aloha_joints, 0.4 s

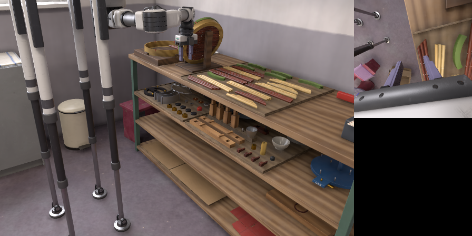R joints 93 94 -89 130 -86 88 -52, 565 -167 951, 0 1 -100, 100 -1 0, 50. Torso joints 678. Base. Camera -392 -1409 1365, 53 73 -44, 81 -58 2
[1.618, 1.647, -1.557, 2.273, -1.494, 1.529, -0.904, 0.45, 0.678, 0.000, 0.000, 0.000]

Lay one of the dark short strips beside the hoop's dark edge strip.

[1.630, 1.598, -1.652, 2.029, -1.579, 1.486, -1.161, 0.45, 0.678, 0.000, 0.000, 0.000]
